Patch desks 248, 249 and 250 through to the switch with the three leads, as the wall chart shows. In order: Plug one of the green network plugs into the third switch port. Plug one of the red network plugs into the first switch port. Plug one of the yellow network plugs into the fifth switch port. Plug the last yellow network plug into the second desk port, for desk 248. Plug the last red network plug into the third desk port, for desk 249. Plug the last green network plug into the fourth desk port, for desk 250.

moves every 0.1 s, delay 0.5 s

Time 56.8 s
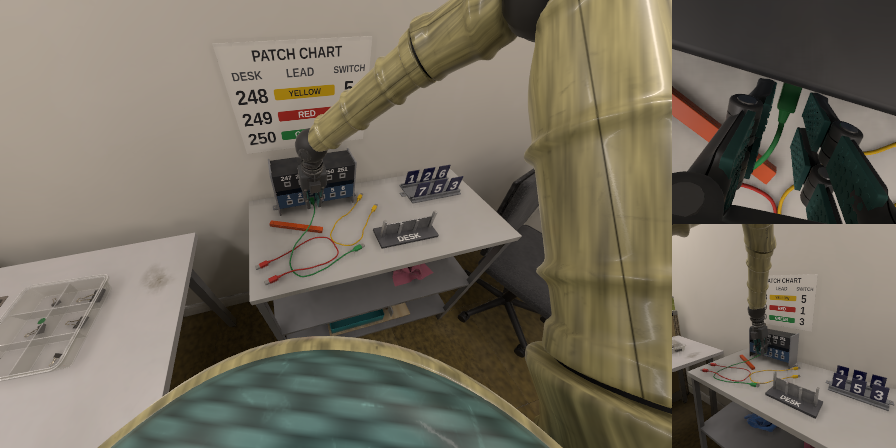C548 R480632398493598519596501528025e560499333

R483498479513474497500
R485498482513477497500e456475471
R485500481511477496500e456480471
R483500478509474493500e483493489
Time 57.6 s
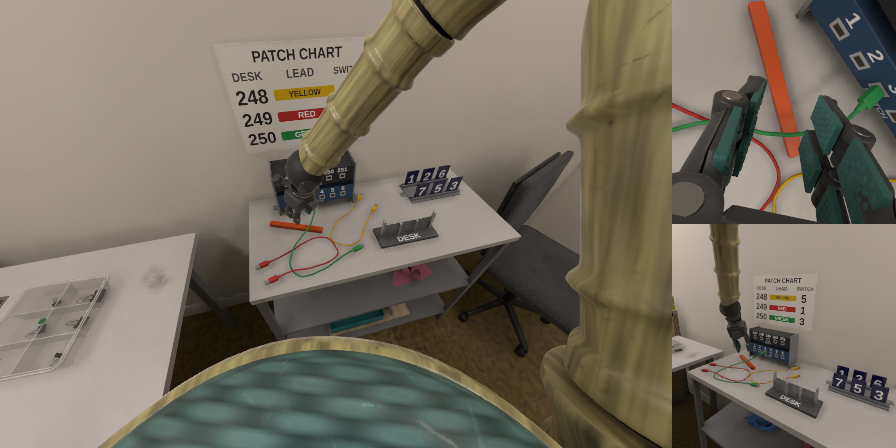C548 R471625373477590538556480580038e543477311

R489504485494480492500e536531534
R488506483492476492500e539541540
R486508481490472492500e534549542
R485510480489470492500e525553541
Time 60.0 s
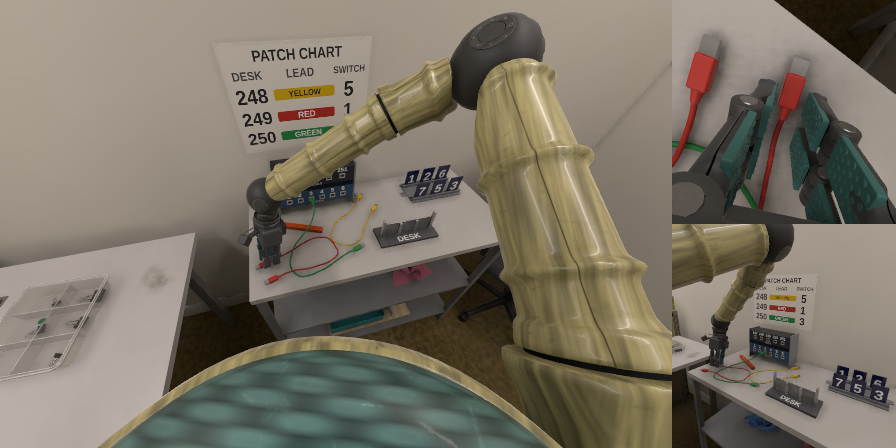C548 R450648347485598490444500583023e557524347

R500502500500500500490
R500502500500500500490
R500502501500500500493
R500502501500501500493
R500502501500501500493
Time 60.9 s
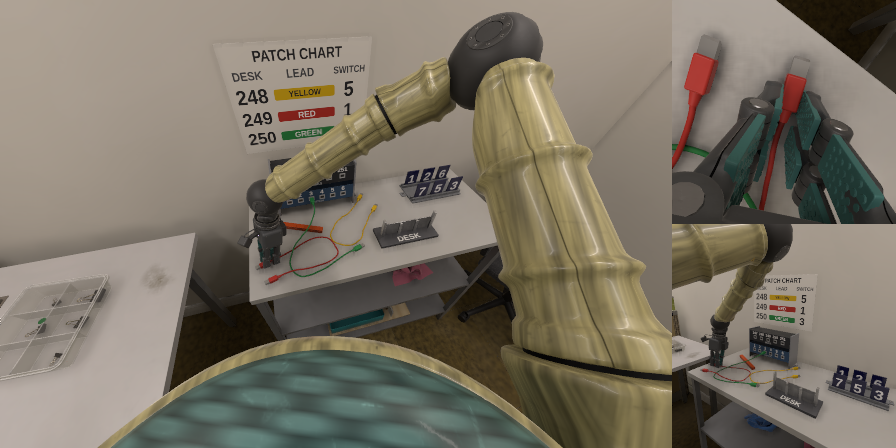C548 R450648348486599491444500583014e557523347

R502476504500510498500
R503475507500519497500e500476488
R503479509500526496500
R504485510500531496500
R504489511500533497500
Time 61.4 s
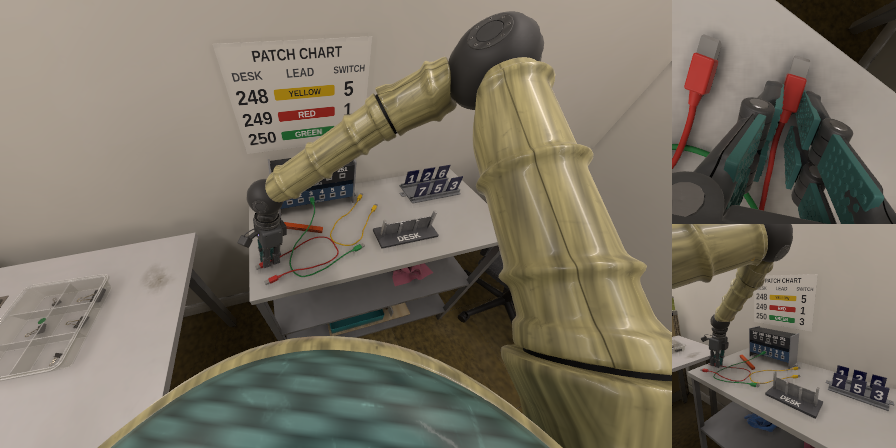C548 R450647348485598491445500583013e557523347

R504491512501532497500e483473482
R506493514501532497500e482475482
R506494514502533498500e480476481
R506496513502533499500e478477480
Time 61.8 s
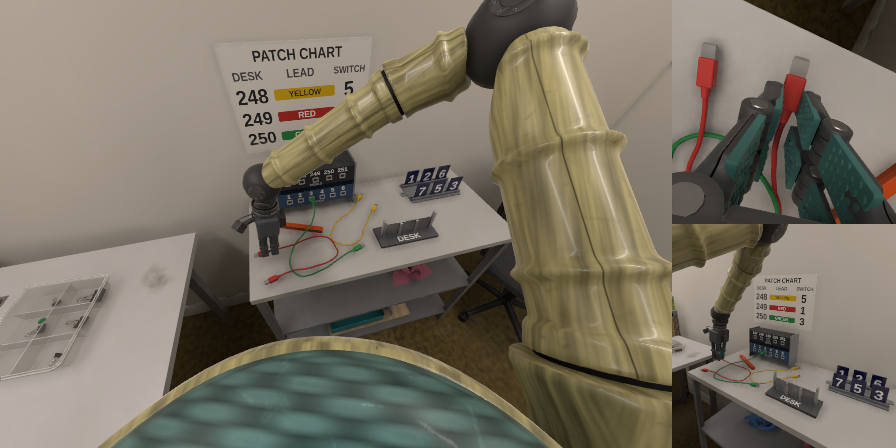C548 R451638350487599494467501594013e557513342

R506497514502533499500e476478480
R506498515502532499500
R506498515503532500500
R506499514503533501500
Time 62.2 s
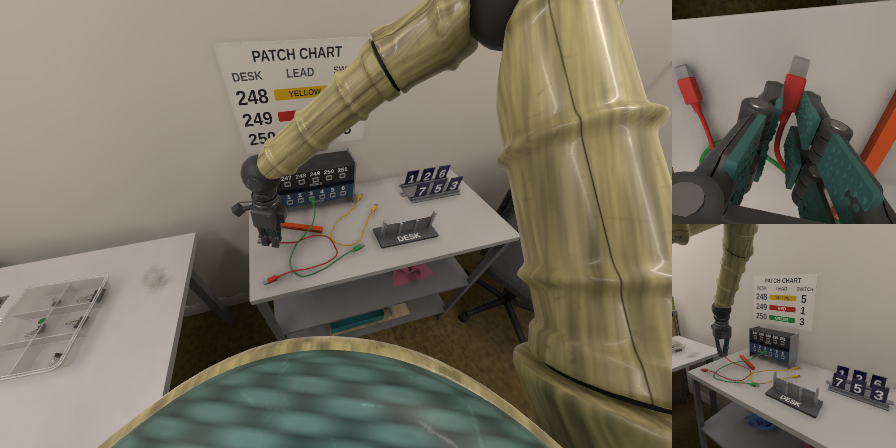C548 R453634356490600501516501599013e550501334

R506499515503533502500
R507500520503531502500
R510501525503527502500e489500496
R512503533502516501500e510512514
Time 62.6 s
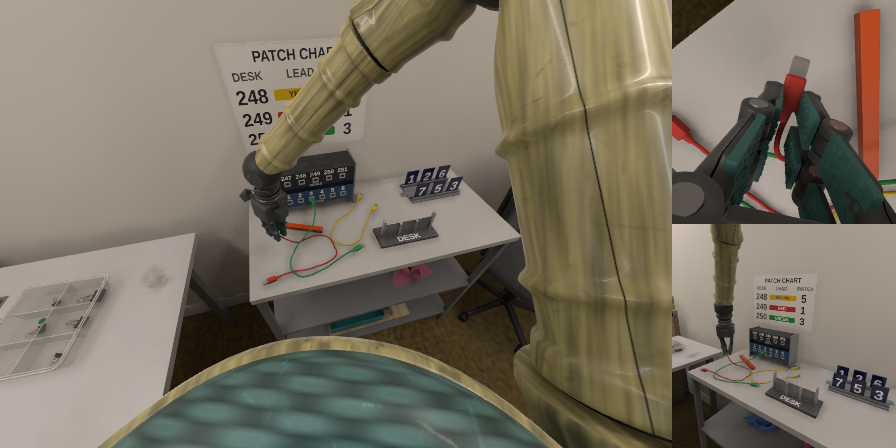C548 R456632363494599508566498575013e537490323

R512505539e517518522
R508507533e511518520
R502508521
R499504509501500500500
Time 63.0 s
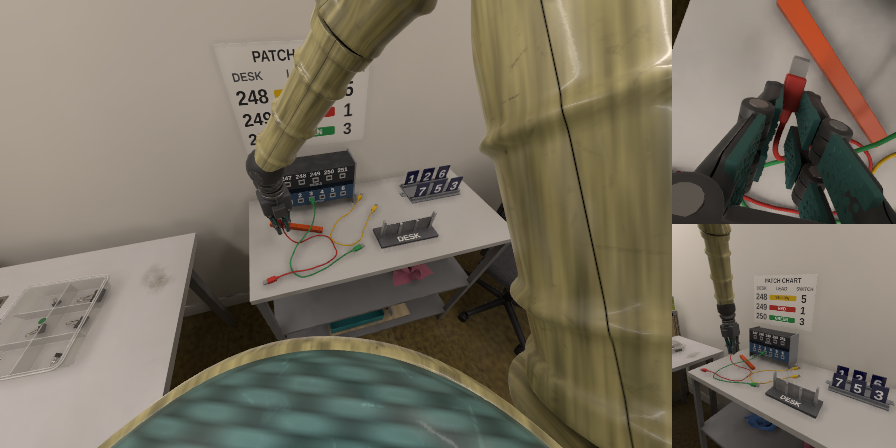C548 R458632370496599514591497541013e528486317

hold
hold
hold
hold
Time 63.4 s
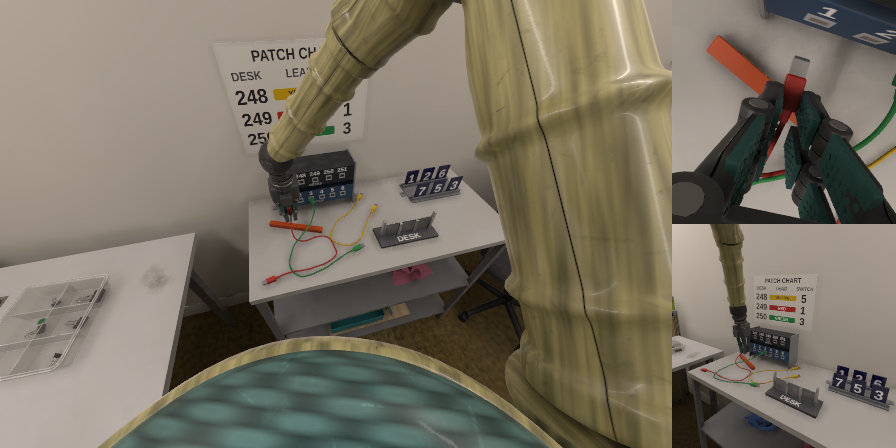C548 R463635385497599516596498527013e532494325

R499500504
R499500509
R499500508
R499500506
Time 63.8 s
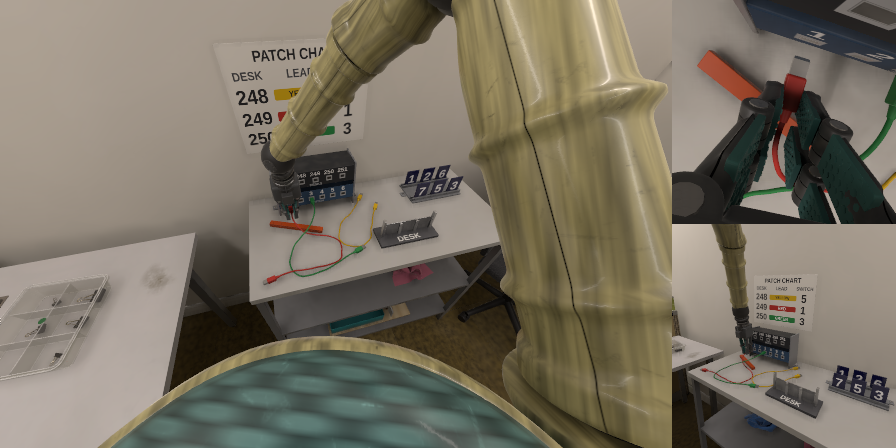C548 R463635387497599517596498527013e532494326

R498500505
R498500505
hold
R499500502500500501500
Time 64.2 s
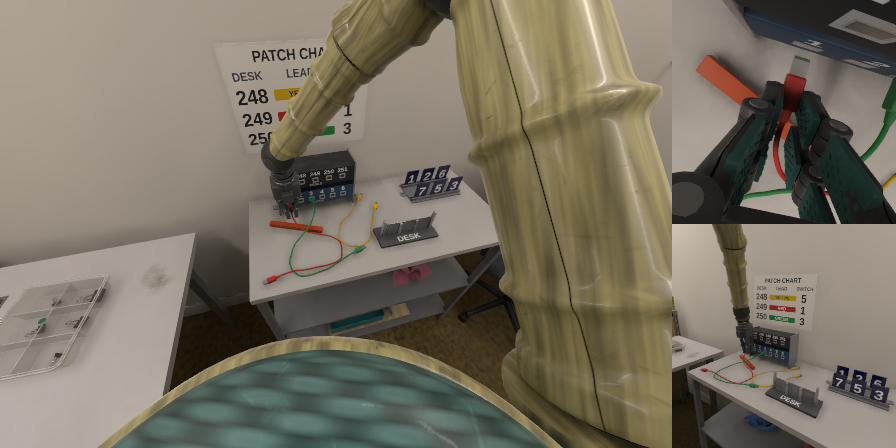C548 R462635389497599517596498527013e532495327

hold
hold
R499500505
R498500508
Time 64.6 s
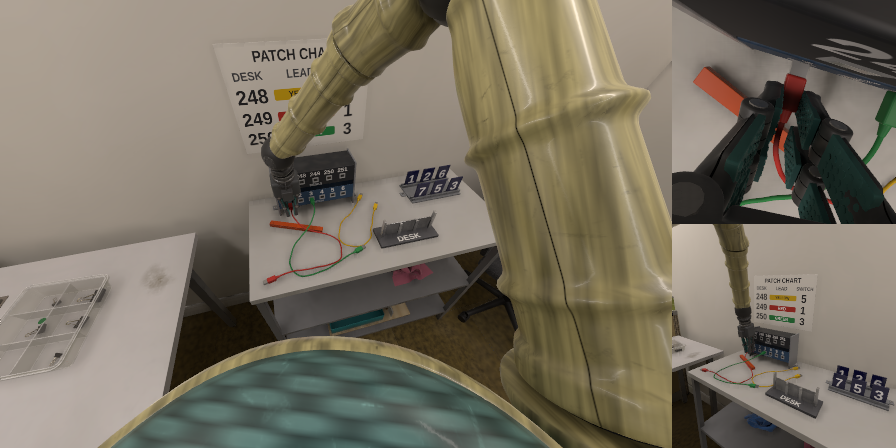C548 R462635391497599517596498527013e532496328

R497501511
R496501512
R497501510
hold
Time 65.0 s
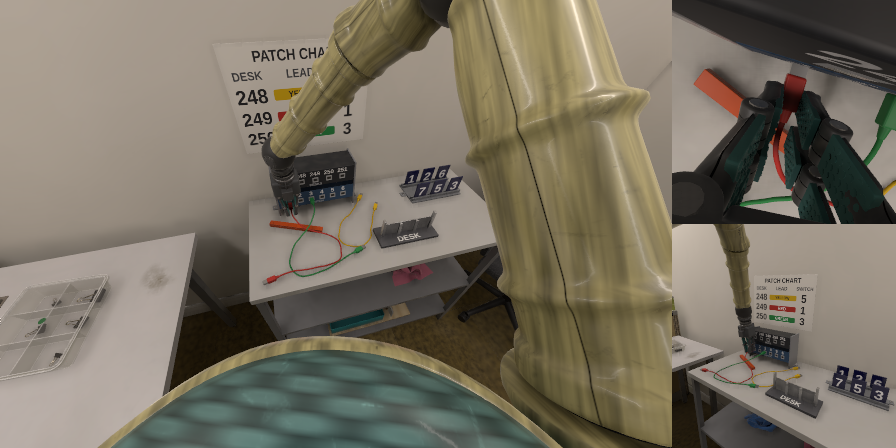C548 R462635391497599517596499527013e533496328

R498501506
R499501503
R500501500
R500500498
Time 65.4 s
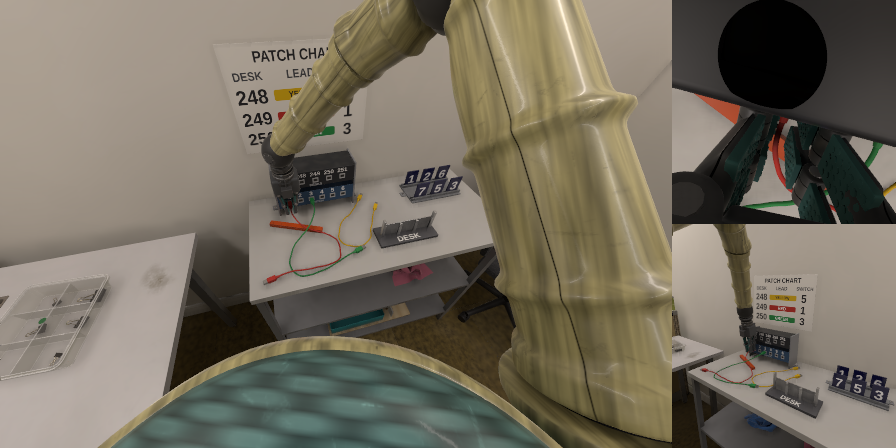C547 R461635394497599515596498527014e533499330

R500500498
hold
hold
R500500500
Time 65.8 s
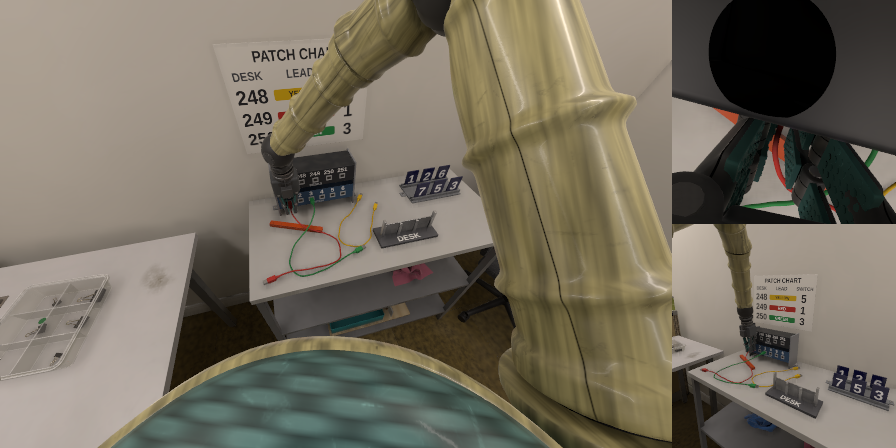C548 R461635393497599516596499527013e533498329

hold
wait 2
R500500499500500500511
hold
hold
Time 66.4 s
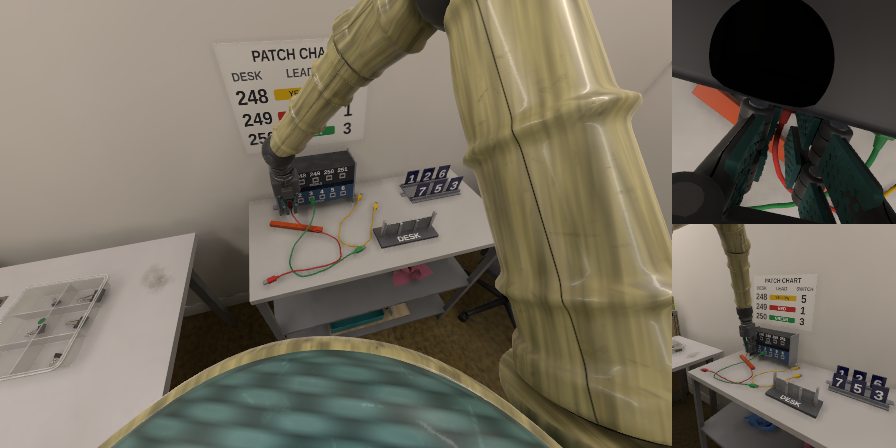C548 R461635393496599517596499527013e532497329

R500499500
hold
hold
hold
R501491497
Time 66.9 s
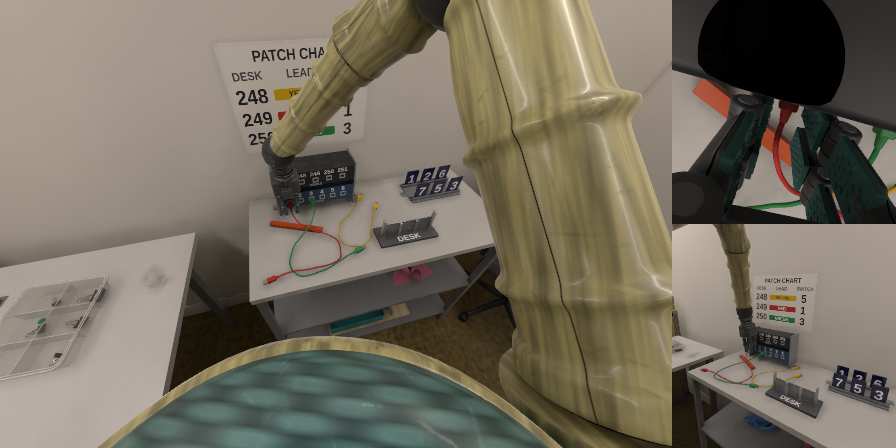C548 R461635393496599517596499527025e532497328

R503482492
R511477483502501501500
R520480478503502502504
R528487488506506506500
R533495502509509509506
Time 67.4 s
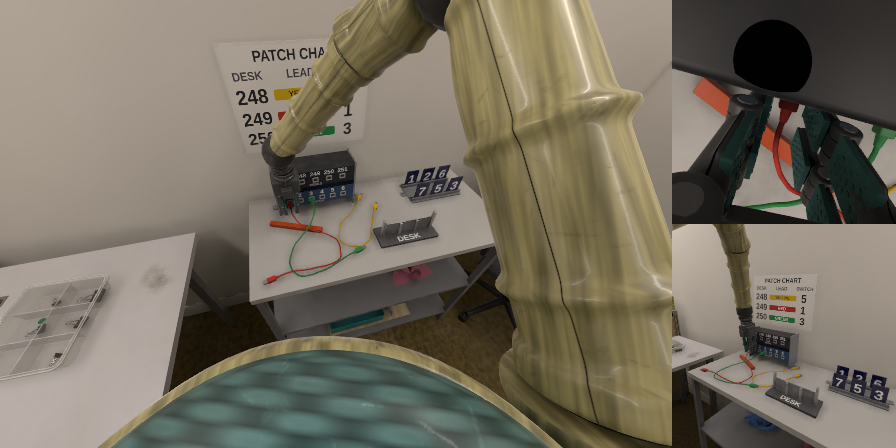C548 R461634392497599517596499527025e533496327

R535498510511511510500
R531499511510511509500e488484479
R518498507506507506500e496492490
Re506499500
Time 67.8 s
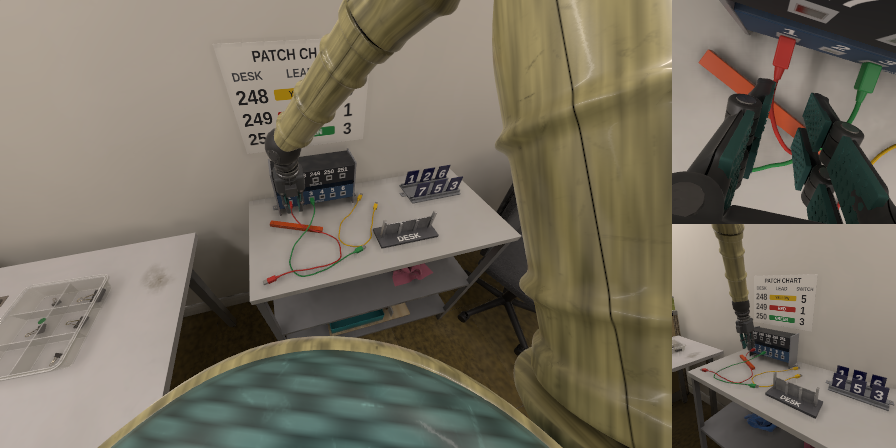C548 R467626386494598521597500525029e536487321

R501501501e512503505
Re515504508
R501500500501501500500e514503507
R513500505504505503500
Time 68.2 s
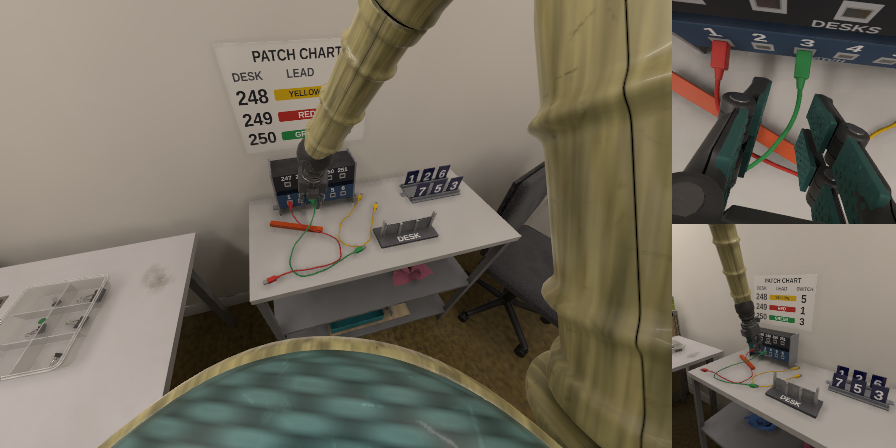C548 R481625390485592536599512510032e535478311

R527501511506510507500
R534499512502513505500
R536501512494514500500
R536506514489514497500e565516529
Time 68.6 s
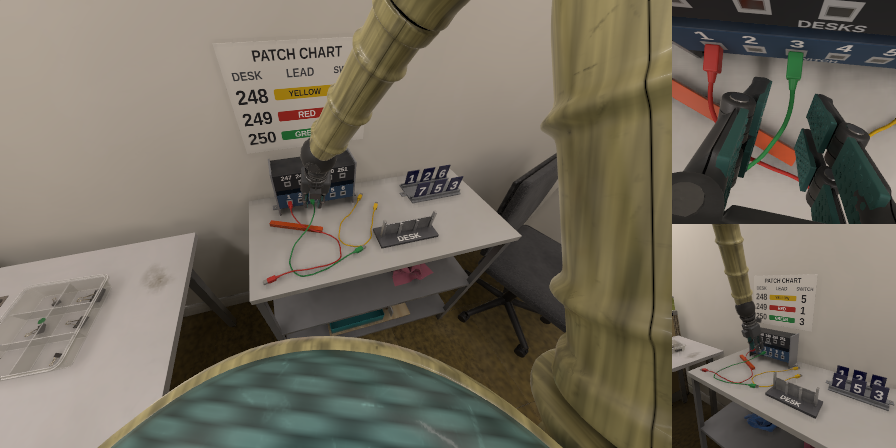C548 R482625390485591537599513509032e541479313

R533509513487514495500e556521529
R527509512487514494500
R524511513488513494500
R525519515489511495500
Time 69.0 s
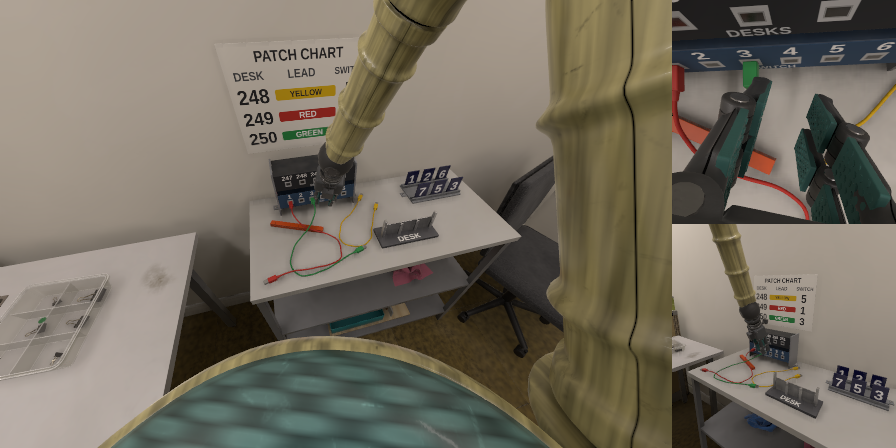C547 R496625395487590541598518492032e543478312

R525526515491508495500
R518525511495504497500
R510519506e503514511
R506510501e501507505
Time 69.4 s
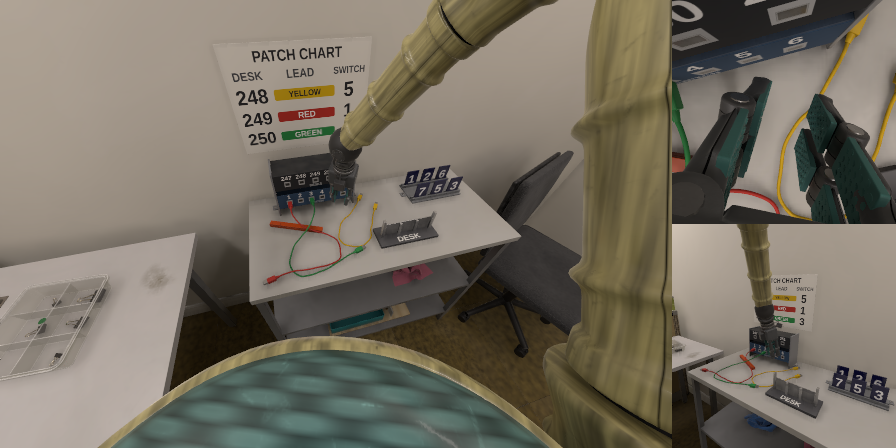C548 R508630401501597525595507470032e561487323

R502504500e499502501
R499500500e499500500
hold
hold
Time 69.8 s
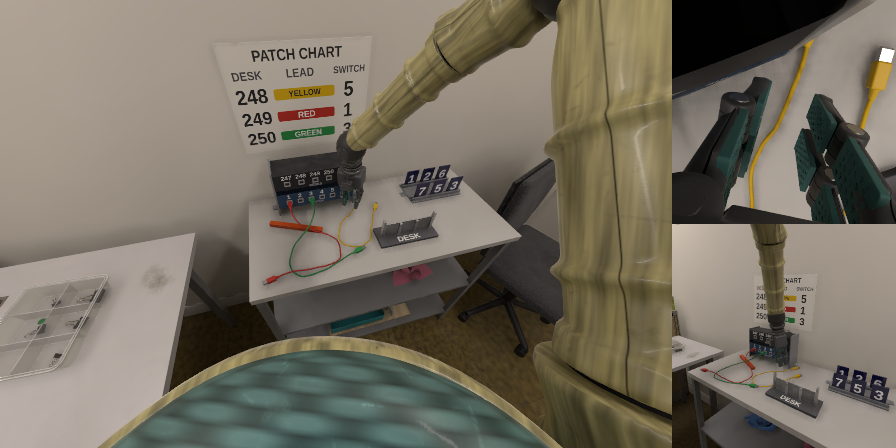C548 R515639405506599515593500462032e563495330

hold
R499505500500500500490
R499510499
R499515499
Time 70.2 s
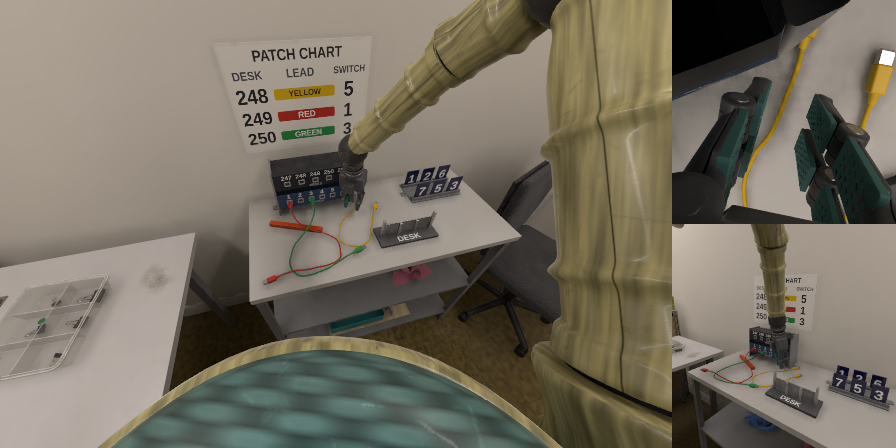C548 R516641406506599516593500462032e563497331

R499515499
R499511500
R500505500
R501502500
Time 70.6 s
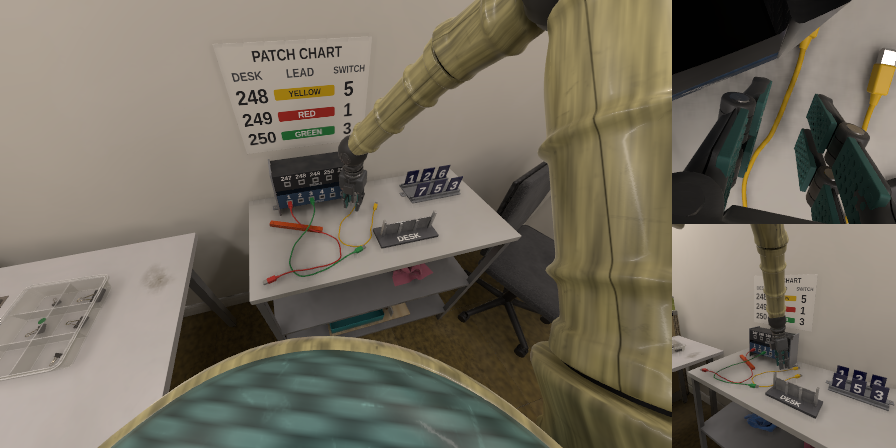C548 R516643406506599516593500462032e562498332

hold
hold
R500500500500500500478
hold
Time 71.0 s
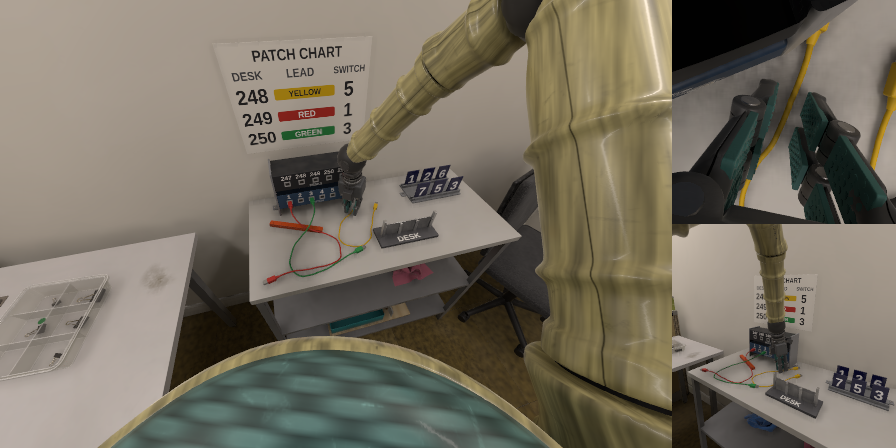C548 R516648405506599516593500462022e560500334

hold
hold
R499499498
R499499491
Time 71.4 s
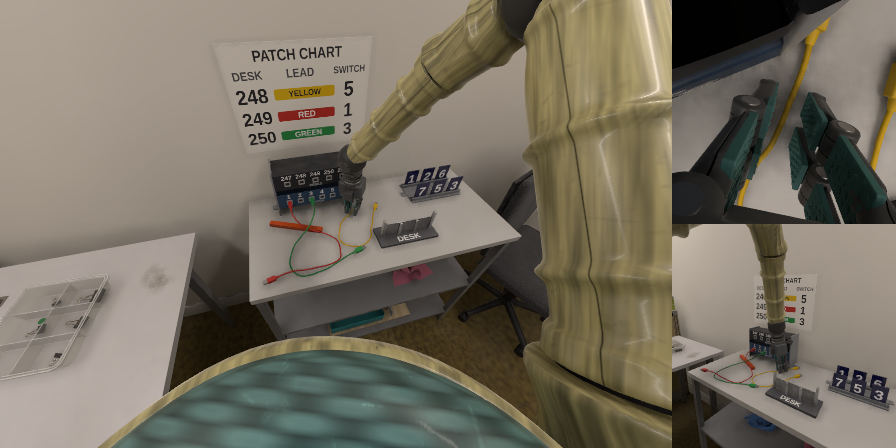C548 R516648405506599516593500462018e560501334

R499498484e496491494
R499499480e495490493
R498499480e494490492
R498500480e494491492
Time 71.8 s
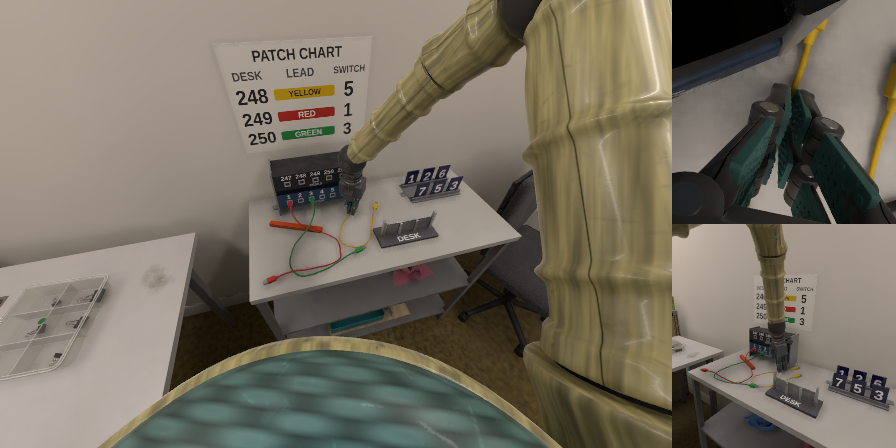C548 R516648405506599516593500462004e560500334

R498500481500500499518e494492493
R499499488e496495496
Re500498499
hold
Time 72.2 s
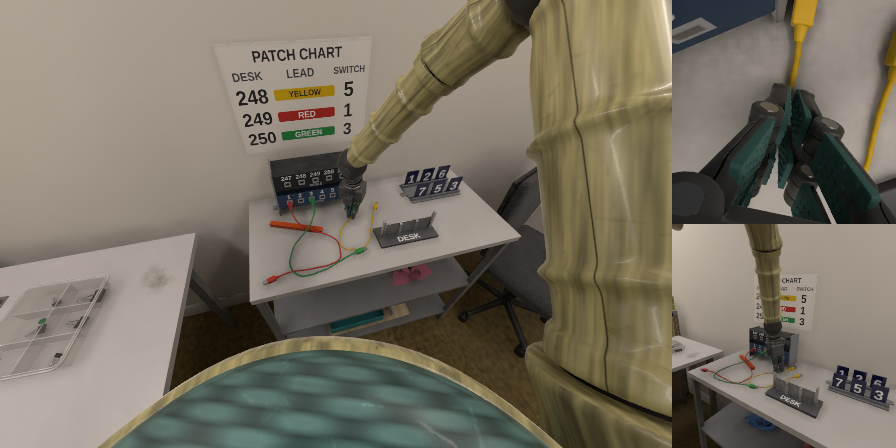C548 R516648399506598516593500462004e558497332

R500500500
R500494499
R501488501500500500507
R504485508
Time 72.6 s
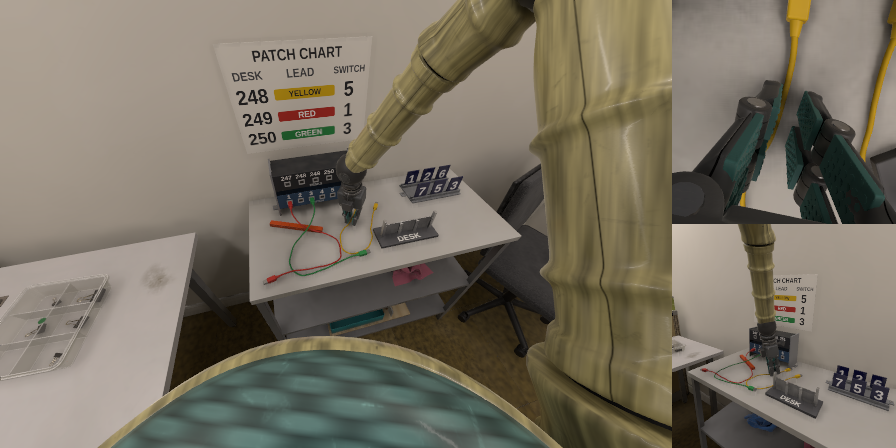C548 R515648392507598517593500462022e555494329

R508485517499500500507
R510490524
R512497526
R510501521
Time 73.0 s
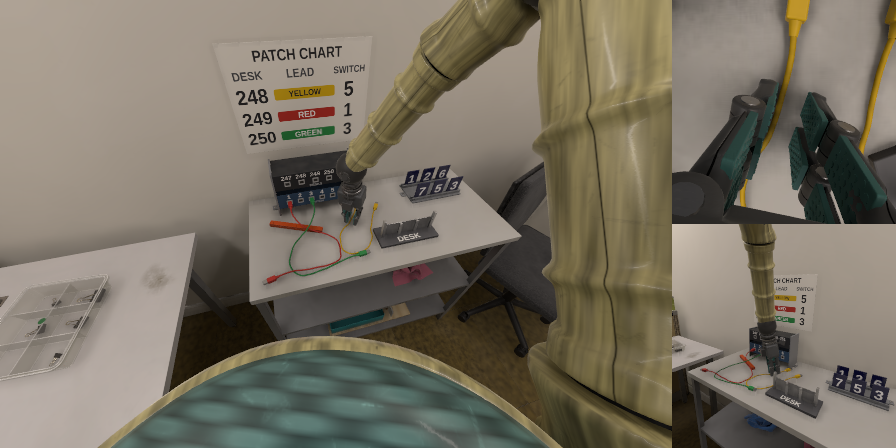C548 R515646392507598516593500462025e556493328

R507501515
R503500507
R501500502501500500503
R500500500501500500503
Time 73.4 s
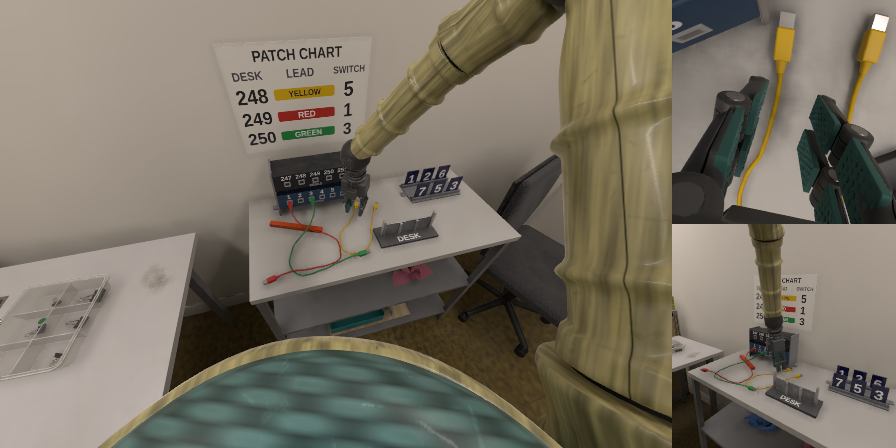C548 R519641402507599515593499462036e564495329

hold
hold
hold
hold
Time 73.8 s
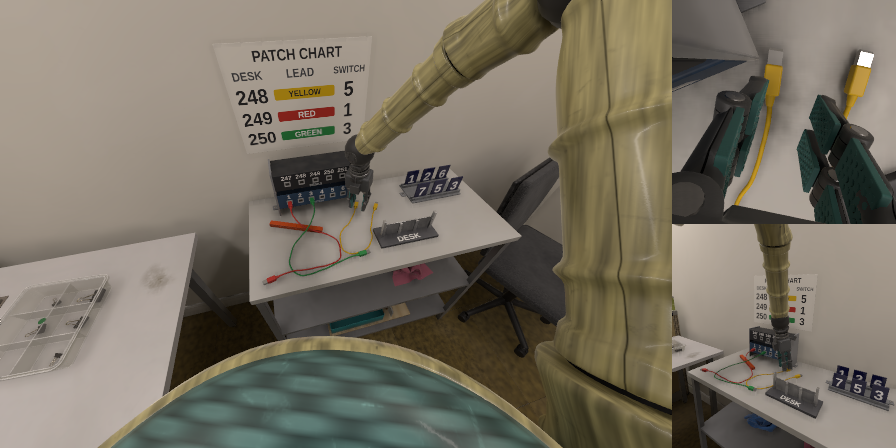C548 R521641406507599516593500462037e565497331

R497501501500498500494
R495502502500495500484
R495504503500491500500
R496507503500489500500e511510507
R497512502500492500500
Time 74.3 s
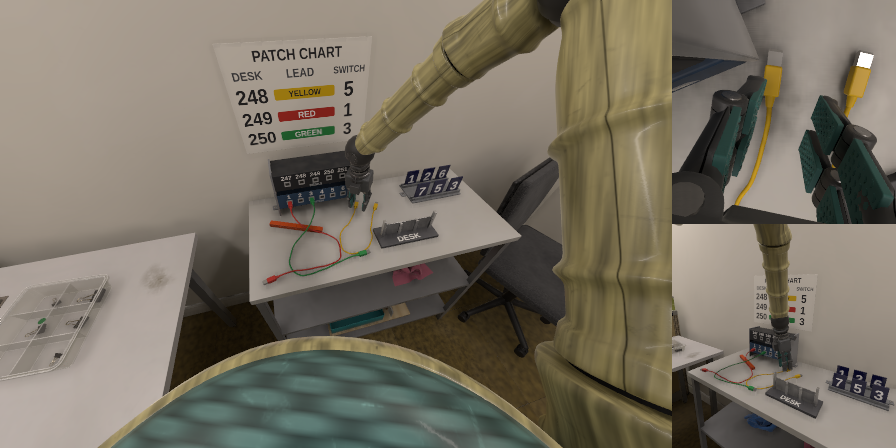C548 R521641406507598516593500462039e565497331

R498515502
R498512501
R499506500
R500502499
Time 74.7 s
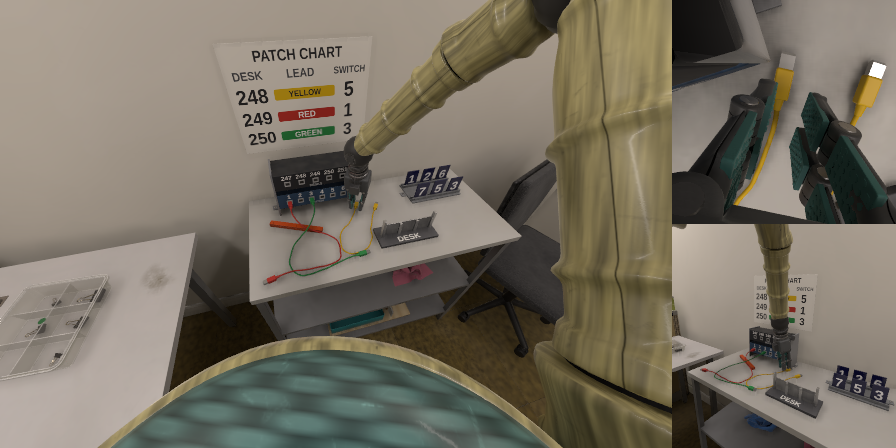C548 R520643407505598517596500471023e566498332

R500502499
hold
R500502500500500500490
R500502500500500500490
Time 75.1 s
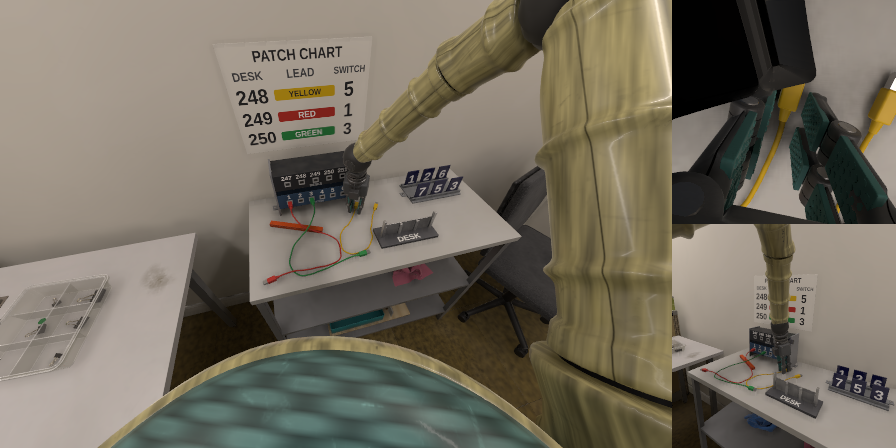C548 R519648407505598517597500476023e567502335

R500502500500500500481
hold
hold
hold
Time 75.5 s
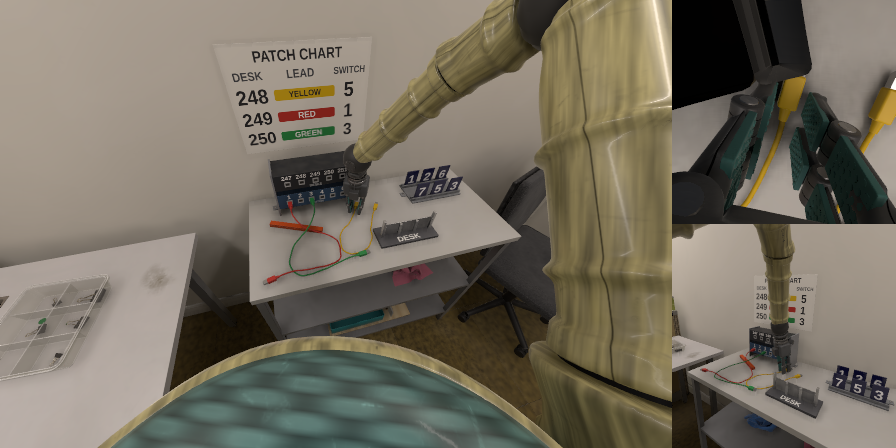C548 R519648407505598517597500476023e566503335

hold
hold
R500493497
R500484493500499500500
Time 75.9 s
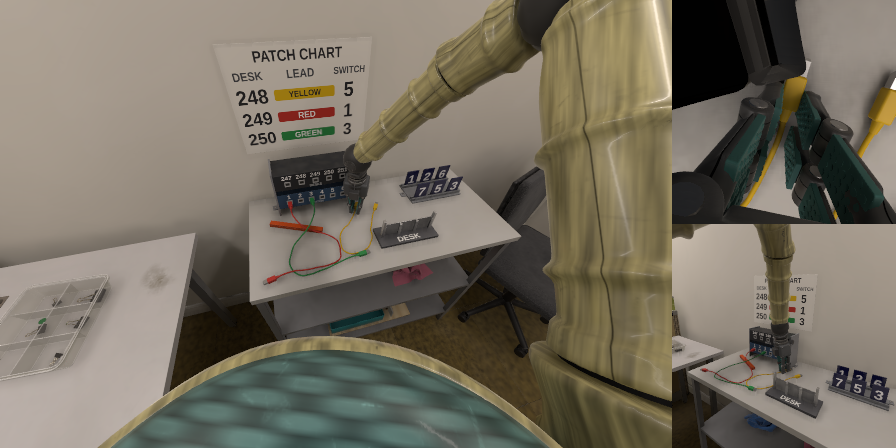C548 R519649407504598517597500476013e566503335

R500478492500494500500
R499478491499489500500
R498483492499485499500e523496493
R496487493499482499500e522500495
R494489493499482499500e519501497
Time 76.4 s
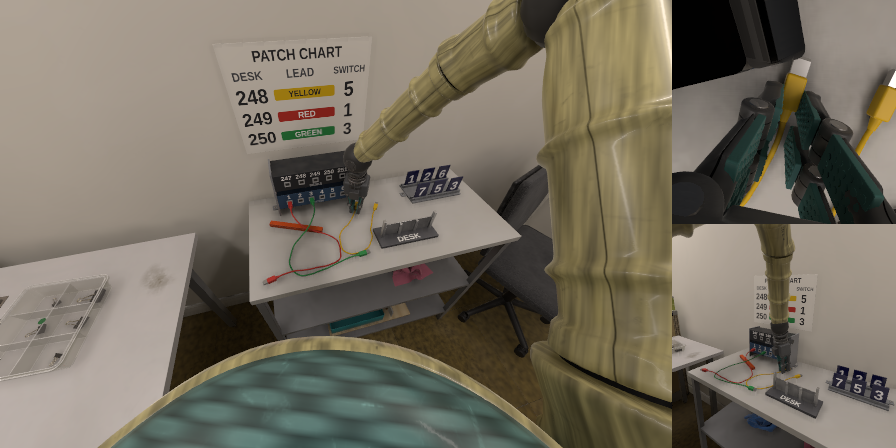C548 R519646406504598517597500477013e567500333

R492489493500482500500
R490492493500482500500
R487494492500483499500
R475497489500489499500
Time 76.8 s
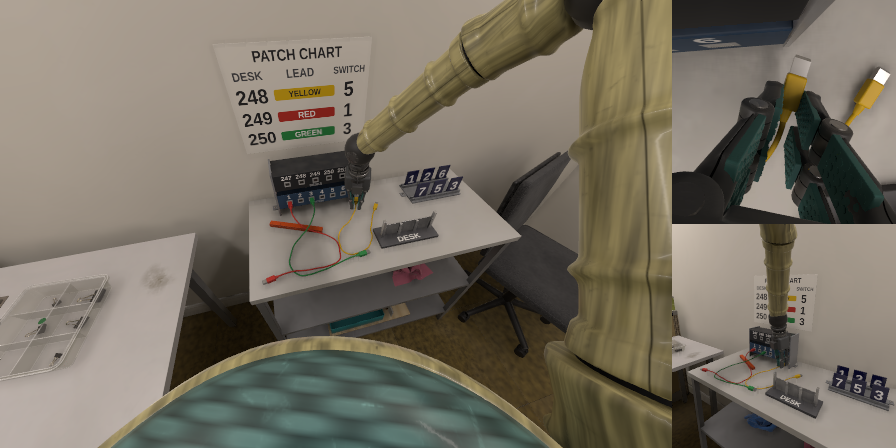C548 R518638402502599517600499498013e575497330

R464499487500495500500e479499503
R468503495
R481505505
R493504506
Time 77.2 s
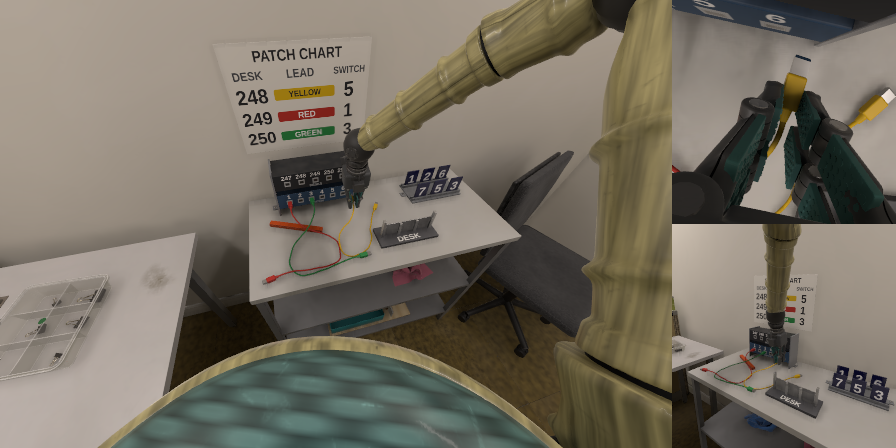C548 R514634399498599517597498524013e580497329

hold
hold
R500499500
hold
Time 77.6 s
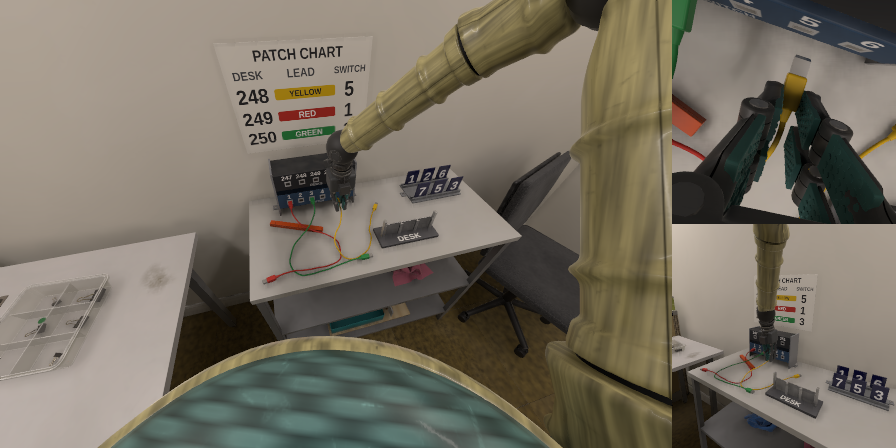C548 R502635397498599516596497529013e573498331

R500500501
R500500501
hold
hold
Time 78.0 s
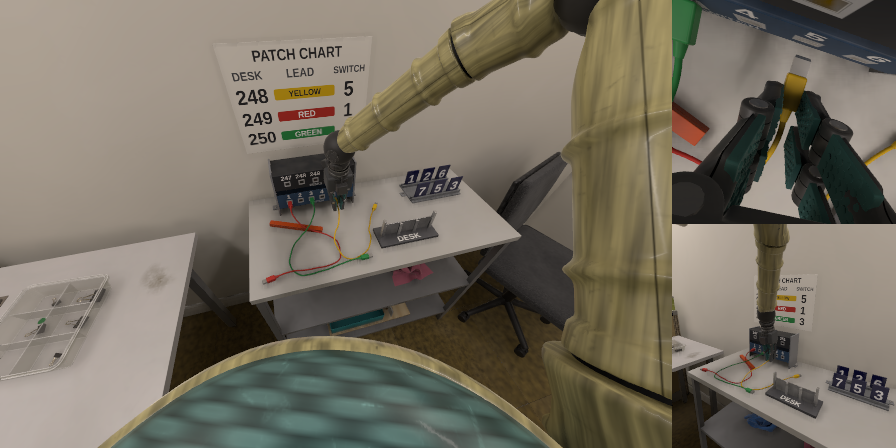C548 R501635398497599517596498529013e572498331

hold
hold
R498500504500500499500
R497501507499500498500
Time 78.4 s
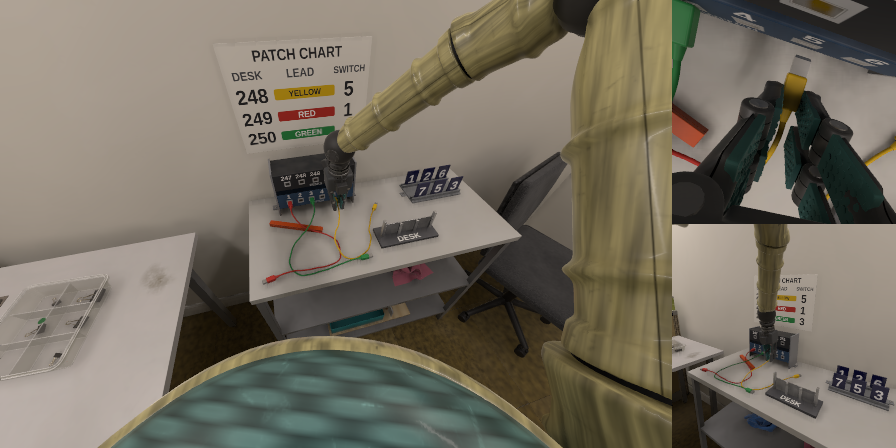C548 R501635398497599517596498528013e572499331

R497501507
R498500506
R499499506
R498499508
hold
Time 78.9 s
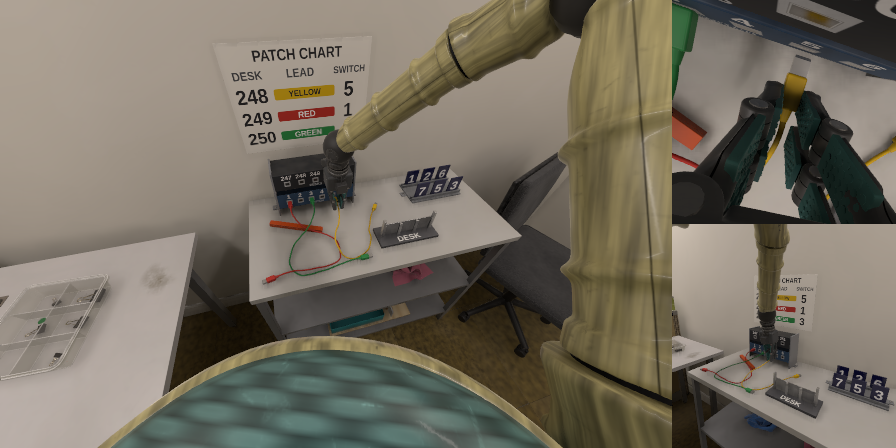C548 R501635400499599516596496528013e571500332

R498500508
hold
hold
R500499504
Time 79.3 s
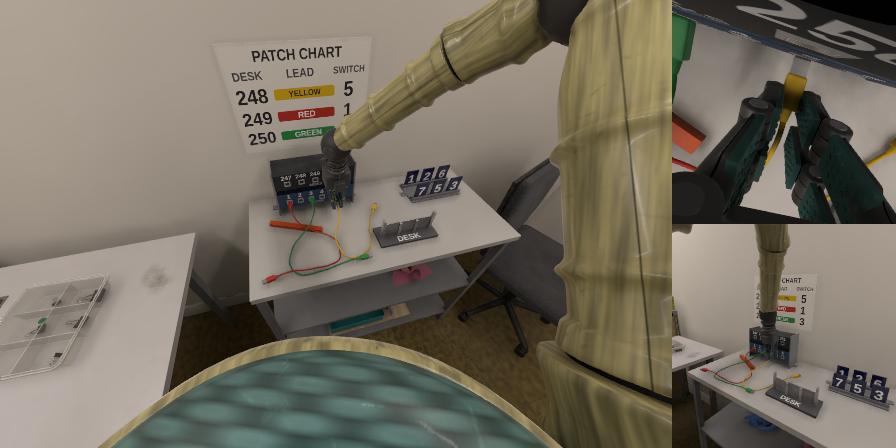C547 R500635401500599514596496529013e570501334

R501497500
R501497499
R500498500
R498500504e501503503
R498500508e502506504
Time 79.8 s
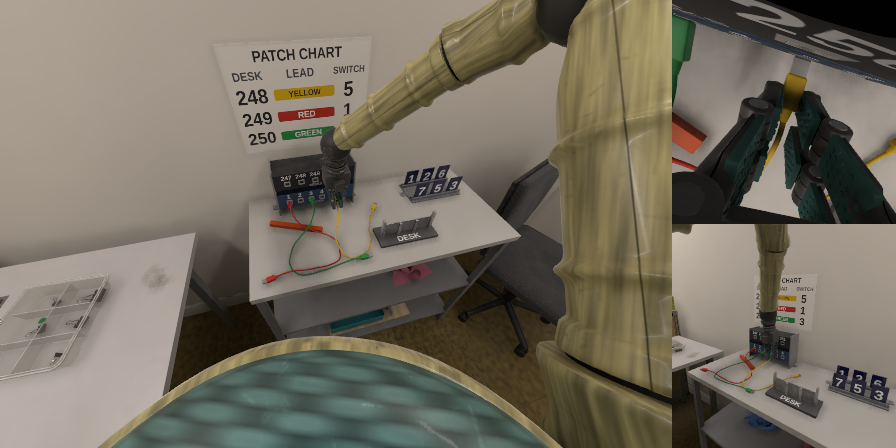C548 R500635401500599514596496528013e570501334

R499500506e501503502
Re499501501
hold
hold
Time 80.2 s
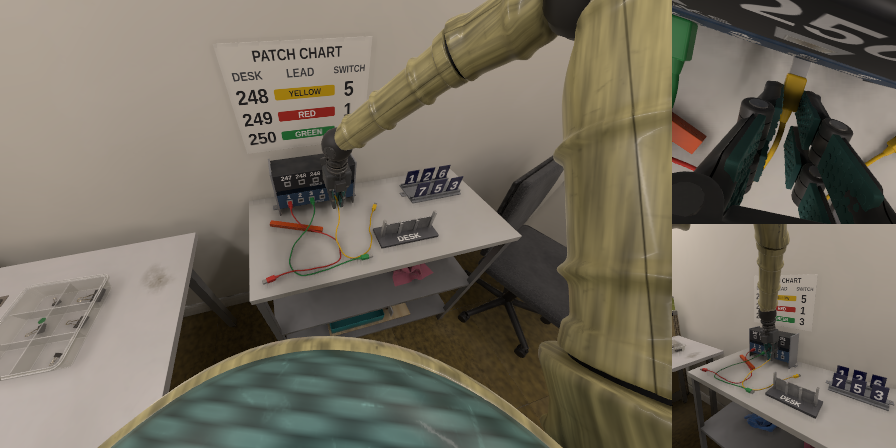C548 R501635401499599516596496529013e570499333

R499500506
R498500510
R497500513
R497500514
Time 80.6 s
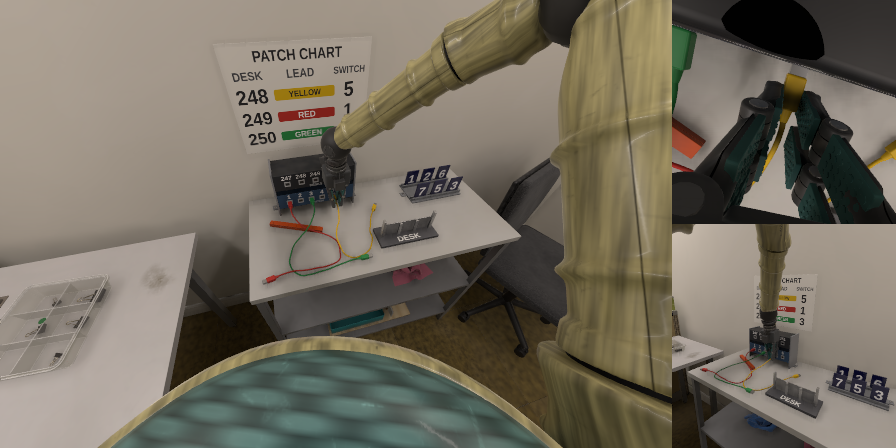C548 R500635402499599515596496529013e571501334

R497500512
R498499511
R499499507
R501498502
R501499499
